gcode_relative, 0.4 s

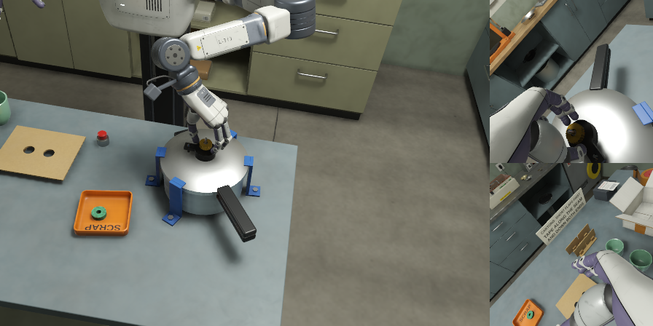R 483 -176 1155, 57 59 -58, 49 -80 -33, 96, tips 15 -12 123, 21 106 124, 4 106 125, -13 107 122, -28 104 102. L 579 279 957, 0 -1 -100, -30 -96 1, 36, tips 15 -21 124, 24 -72 125, 6 -72 126, -9 -40 66, -21 -39 59. Camera 1412 413 1777, -69 -3 -72, -14 99 9

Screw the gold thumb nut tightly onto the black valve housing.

T2 G91 G1 X-0.3 Y0.7 Z0.8 A0.2 B-0.1 C14.4 S20.7
T2 M100 (thumb) 0.1 -2.8 0.0
T2 M100 (index) 0.0 6.8 0.0
T2 M100 (middle) 0.0 5.8 0.1
